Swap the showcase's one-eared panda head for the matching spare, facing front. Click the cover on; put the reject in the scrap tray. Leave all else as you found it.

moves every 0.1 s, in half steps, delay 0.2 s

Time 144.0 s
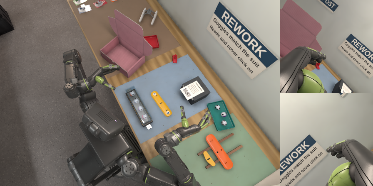C567 R560688306529503596594480472096t515488623i521606624m504606625r487607622l472604602e557738219 L465690353598516485484510402096t515512623i521394624m504394625r487393622l472396602e394714401

hold
R500496500 L500496500
R500488500e500488500 L500486500e500488500
R500474500e500474500 L502474501e500474500
R502462501e500464500 L502464501e500464500
R502456501e501458503 L500456500e502458501
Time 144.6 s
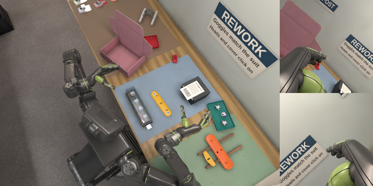C567 R560685306529503596594480472096t515488623i521606624m504606625r487607622l472604602e557736219 L465687353598516486484510402096t515512623i521394624m504394625r487393622l472396602e394712401

R500448500e501452504 L500446500e503454499
R500450500e501454504 L500450500e503456499
R500456500e499458502 L500458500e502460501
R500462500e501462498 L500464500e499462502
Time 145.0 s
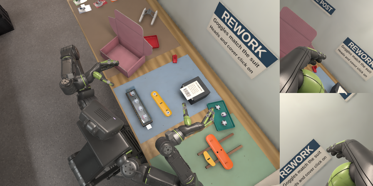C567 R560675306529503596594480472096t515488623i521606624m504606625r487607622l472604602e557726220 L465677353598516486484510402096t515512623i521394624m504394625r487393622l472396602e395702400

R500458500e500458500 L502458501e500458500
R500456500e500458500 L500454500e500458500
R500458500e500460500 L500458500e500460500
R500460500e500460500 L500460500e498460499
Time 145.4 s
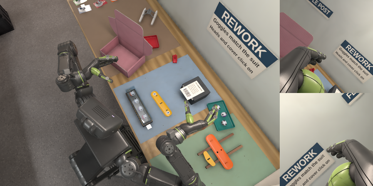C567 R560666306529503596594480472096t515488623i521606624m504606625r487607622l472604602e557717220 L465668353598516485484510402096t515512623i521394624m504394625r487393622l472396602e395693401

R500460500e501460498 L500460500e498460499
R500458500e501460498 L500458500e500460500
R500460500e500462500 L500460500e500462500
R498460499e500460500 L498460499e500460500
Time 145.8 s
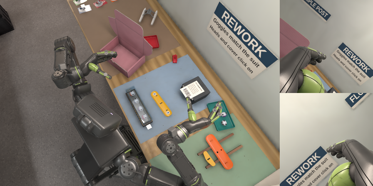C567 R560657306529503596594480472096t515488623i521606624m504606625r487607622l472604602e557708220 L465659353598516485484510402096t515512623i521394624m504394625r487393622l472396602e395684401

R498460499e501460498 L498460499e500460500
R501458498e501460498 L500460500e500460500
R501462498e499462497 L500464500e497462501
R500470500e500466494 L498470499e496464501
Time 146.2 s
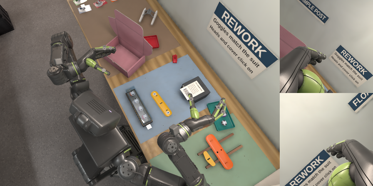C567 R560647306529503596594480472096t515488623i521606624m504606625r487607622l472604602e557699220 L465649353598516486484510402096t515512623i521394624m504394625r487393622l472396602e395676401

R498482499e499478496 L499480497e497476501
hold
L498498499
hold
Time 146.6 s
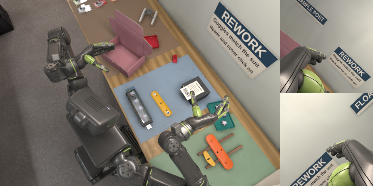C567 R560645306530503596594480472096t515488623i521606624m504606625r487607622l472604602e557695219 L465646353598516485484510402096t515512623i521394624m504394625r487393622l472396602e394670401

hold
hold
B498500501
B491501503
B481503507
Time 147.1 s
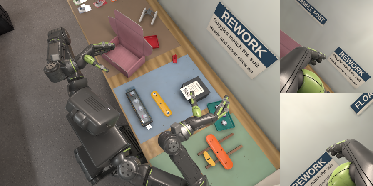C567 R560645306529503596594480472096t515488623i521606624m504606625r487607622l472604602e557695219 L465646353598517486484510402096t515512623i521394624m504394625r487393622l472396602e394671401

B469505511
B458506515
B450506518
B445507521
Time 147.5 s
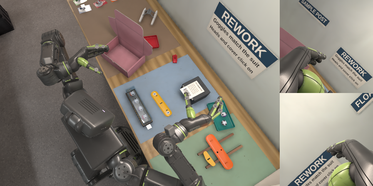C567 R549645304526503596595480475096t515488623i521606624m504606625r487607622l472604602e548694216 L452646348598517489487510401096t515512623i521394624m504394625r487393622l472396602e379670393

B441508522
L506500502 B440508522
B441507521
B445507521
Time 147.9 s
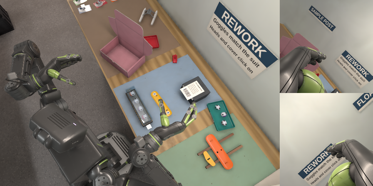C567 R521644297519503598596480482096t515488623i521606624m504606625r487607622l472604602e530695211 L422646334599516496494510401096t515512623i521394624m504394625r487393622l472396602e350671376

B451506518
B459505515
B469504511
B481503508
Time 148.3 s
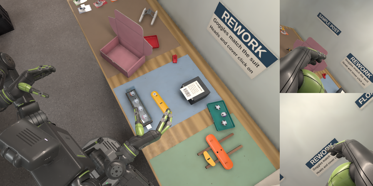C567 R502644290514502599597480487096t515488623i521606624m504606625r487607622l472604602e515695205 L400646322599516501499510401096t515512623i521394624m504394625r487393622l472396602e326671360

B492501503
hold
hold
hold
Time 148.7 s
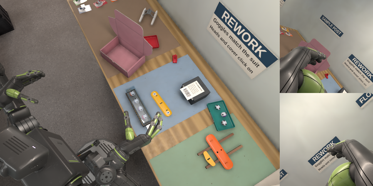C567 R500644290513503599597480487096t515488623i521606624m504606625r487607622l472604602e512695204 L398646321599516502500510400096t515512623i521394624m504394625r487393622l472396602e321671356

hold
hold
hold
hold
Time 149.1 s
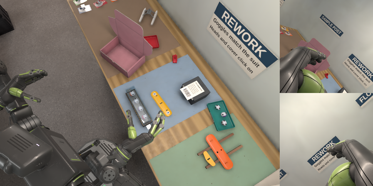C567 R500644290513503599597480488096t515488623i521606624m504606625r487607622l472604602e512695204 L398646321599516502500510400096t515512623i521394624m504394625r487393622l472396602e321671356

hold
hold
Ri499500500m500495500r500499500
Ri497500500m500471496r500482501l500495503
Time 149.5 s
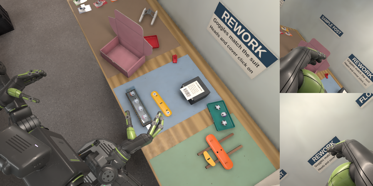C567 R500644290513503599597480487096t515488623i521606624m504606625r487607622l472604602e512695204 L398646321599516502500510400096t515512623i521394624m504394625r487393622l472396602e321671356

Ri495500500m501447477r501452490l503467506
Rm502448460r502438461l507440489
Ri497500500m502470456r502458450l507444460
Rr501484463l502472455
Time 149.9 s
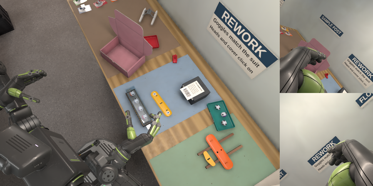C567 R500644290513503599597480487073t515488623i516604624m505548594r489546597l477554601e512695204 L398646321599516502500510400096t515512623i521394624m504394625r487393622l472396602e321671356

Rm500499489r501498481l501495473
Rm500499497l501500492
Rr500500495l501500498
R498498499r500500498l501500498
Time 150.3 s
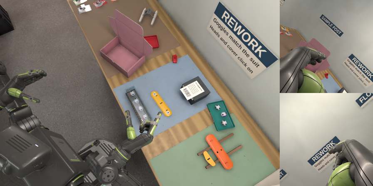C567 R500644290513503599597480487072t515488623i515605624m506544575r490540568l479538563e512695204 L398646321599516502500510400096t515512623i521394624m504394625r487393622l472396602e321671356

R495502503499496502500
R489506509500490506500l500500498
R485508514501486509500e499502496
R479512518500482513500e499500496
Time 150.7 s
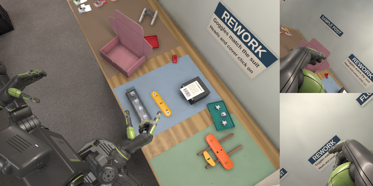C567 R499645291510503599598482491072t515488623i515605624m506543575r490540566l479538561e512695204 L398646321599516502500510400096t515512623i521394624m504394625r487393622l472396602e321671356

R472516522499478516500l500501499e501502498
R465520524499472521500e501506498
R458522526500468525500e501508496
R452522524501464530500e500508494
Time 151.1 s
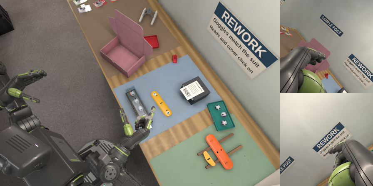C567 R493649296493503600600494507072t515488623i515605624m506543575r490540566l479539560e512696204 L398646321599516502500510400096t515512623i521394624m504394625r487393622l472396602e321671356

R446524524499462535500e501506492
R441522520499460542500e501506492
R434518514501456549500e499510496
R430514508500454557500e500512494
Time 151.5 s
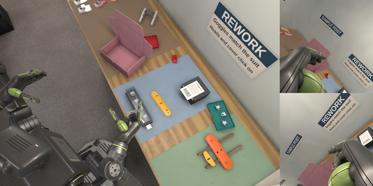C567 R478654302461495592589524538072t515488623i515605624m506543575r490540566l479539560e512697203 L398646321599516502500510400096t515512623i521394624m504394625r487393622l472396602e321671356

R430504502498454563500e500508494
R430496496497454571500e500508494
R432486488497454577500e499510496
R441476482496454583500e499512496
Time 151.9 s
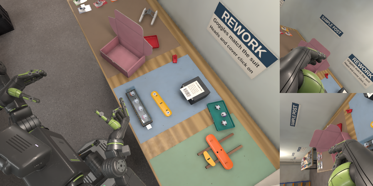C567 R464654302442474577557556561072t515488623i515605624m506543575r490540566l479539560e512699202 L398646321599516502500510400096t515512623i521394624m504394625r487393622l472396602e321670356

R453464478493454590500e501514492
R468452475493456597500e499512491
R487444475490458600500e501514492
R508440477489460604500e500514494
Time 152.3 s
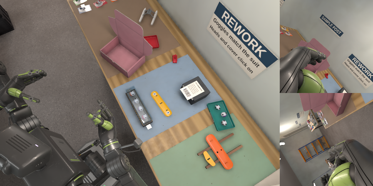C567 R454646297449438560489574567072t515488623i515605624m506543575r490540566l479539560e511701200 L398646321599516502500510400096t515512623i521394624m504394625r487393622l472396602e321671356

R527440482487462608500e498510493
R548446489486464611500
R569452496485468613500
R583466503485470615500
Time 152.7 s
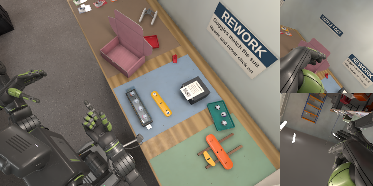C567 R462632293493418557422540547072t515488623i515605624m506543575r490540566l479539560e511703198 L398646321599516502500510400096t515512623i521394624m504394625r487393622l472396602e321670356

R596482509485474615500
R607502515483476614500e497512495
R612522518483480614500e497514497
R611544522483484614500
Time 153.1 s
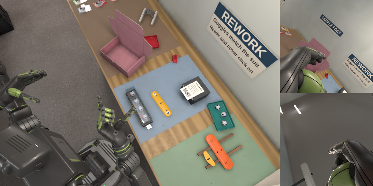C567 R488631296547449572414457527072t515488623i515605624m506543575r490540566l479539560e511705197 L398646321599516502500510400096t515512623i521394624m504394625r487393622l472396602e321671356

R602562522484490611500
R592580520484494606500
R581594516480498603500
R566604511480500599500
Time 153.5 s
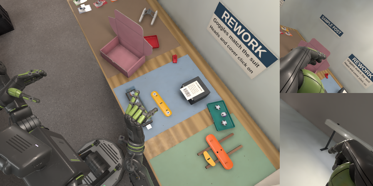C567 R508645301561499579461412528072t515488623i515605624m506543575r490540566l479539560e510708195 L398646321599516502500510400096t515512623i521394624m504394625r487393622l472396602e321671356

R551612506480504592500
R538616500478508590500
R523610493477510581500
R511606487477512575500
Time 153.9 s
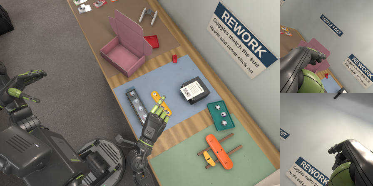C567 R520675302541554573534416543072t515488623i515605624m506543575r490540566l479539560e510709193 L399646321599516502500510400096t515512623i521394624m504394625r487393622l472396602e321671356

R500600481477512570500
R491592478477512562500
R485582476477512556500
R483572475477512549500
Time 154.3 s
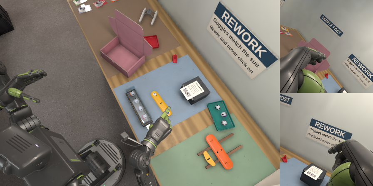C567 R520695298516577562569447548072t515488623i515605624m506543575r490540566l479539560e509710192 L399646321599516502500510400096t515512623i521394624m504394625r487393622l472396602e321671356

R481560475478510541500
R481550475480508534500
R482540477484508528500
R484530480486506523500
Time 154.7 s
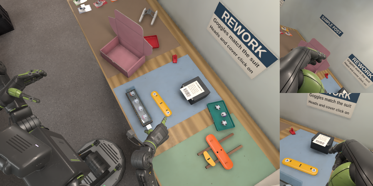C567 R514711292491588547586483548072t515488623i515605624m506543575r490540566l479539560e509711191 L399646321599516502500510400096t515512623i521394624m504394625r487393622l472396602e321671356

R486522485490504518500
R491514491494504511500
R496506494496502505500
hold
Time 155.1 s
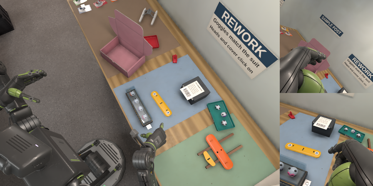C567 R512716289482589542589496545072t515488623i515605624m506543575r490540566l479539560e509711191 L398646321599516502500510400096t515512623i521394624m504394625r487393622l472396602e321671356

R498496499
hold
hold
hold
hold
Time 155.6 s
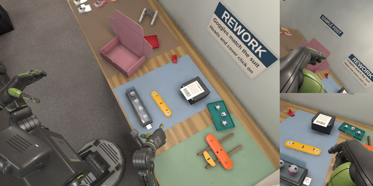C567 R512715289482589542589497545072t515488623i515605624m506543575r490540566l479539560e509711191 L398646321599516502500510400096t515512623i521394624m504394625r487393622l472396602e321671356

hold
R496496499
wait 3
R500502500t500508501i500487501 L515504505501504503500t500492501i500507501m500508500r500508500l500506503
R500504500t500512501i500484501 L537510510504510508500t500496501i500503501m500501500r500506500l500504502
R500506500t500514501i500486501 L565518520504516512500t500480504i500511503m500507501r500508500l500506503
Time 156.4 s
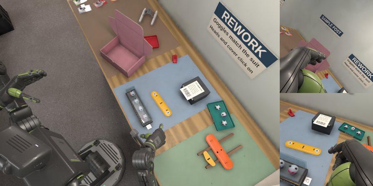C567 R511715289482589542589496545071t515488623i515605624m506543575r490540566l479539560e509711191 L399646321599517501500510400096t515512623i521395624m504394625r487393622l472396602e321671357

R498508499t500513500i500487500 L588524527508522515500t500495500i500505500m500505500r500505500
R500512500t500513500i500487500 L597530530509524518500i500503499m500504499r500504500l500503502
R500516500t500513500i500489500 L600534529509526518500i500499498m500504499r500502500l501500500e537524527
R499518497t500512500i500495500 L599540527509526518500t500498500i500501500l500501501e540524526
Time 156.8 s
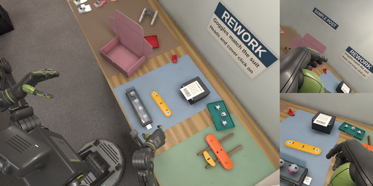C567 R511717289482589542589496545043t515505624i515583625m506543575r490540566l479539560e509712190 L414651326596527490486514402079t515498626i521406627m504402626r488403622l472403606e328676363

R497518497t500502500i500497500 L597544524509526518500t500480500i500511501m500508500l500501500e547524524
R496520499t501514498i502483497m500500498r500501498l500500498 L594550521508526520500t500501500i500501500m500501500e549522523
R496518499t500499500i500499500m500501500r500501500l501500500 L592552520507524517500
R499516497t501515497i501487497m500500498r500500499l500500499 L589556517507524517500l501501501
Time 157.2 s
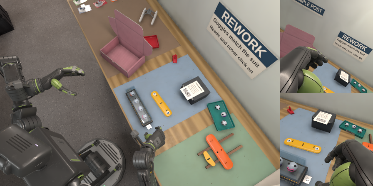C567 R512722289482589542589497545028t515516624i515575625m506543574r490540566l479539560e508713188 L436661331587541474465517408066t515490625i521410626m504408625r488404622l472404607e338681368

R498514499t499497501i498507501m500500501r500500501l500500501 L588564515509526518500
R498510499i499506501 L585568511509526518500l500501501
R496508499 L580572508509524518500l500499500
Rt500497500 L577576504509524518500
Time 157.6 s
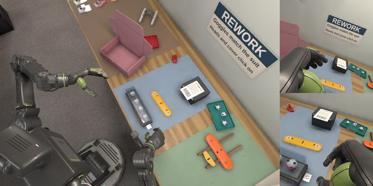C567 R512725289482589542589497545017t515524624i515568625m506543574r490540566l478539559e507713187 L456675335574555462446516417080t515501625i521405625m504406625r488404622l473405607e351686372

R496502499 L573580501509524518500
R498500499 L568582499509524518500
L564586498509524518500e562522497
L561588495509524518500e561522495
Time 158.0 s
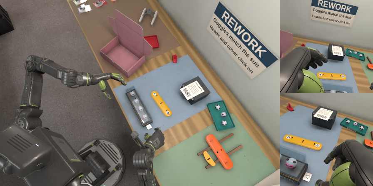C567 R512727289482589542589497545024t515519624i515574625m506543574r490540566l478539560e507714186 L472693335558567453430512430080t515501625i521405625m504406625r488404622l473404607e364692373

L555588493509524518500
L553590492507524517500
L549582493508522515500
L538562494506516513500
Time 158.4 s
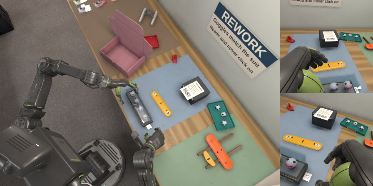C567 R512727289482589542589497545025t515519624i515574625m506543574r490540566l478539560e507714186 L485713334538577449417505445080t515501625i521405625m504406625r488404622l473404607e378697371

L525538496504510508500
L509518499503506503500
L498504499
hold
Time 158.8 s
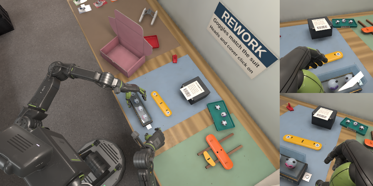C567 R512727289482589542589497545025t515519624i515574625m506543574r490540566l478539560e507714186 L493726333525582448411499455080t515501625i521405625m504406625r488404622l473404607e386701369

hold
hold
hold
L496496501
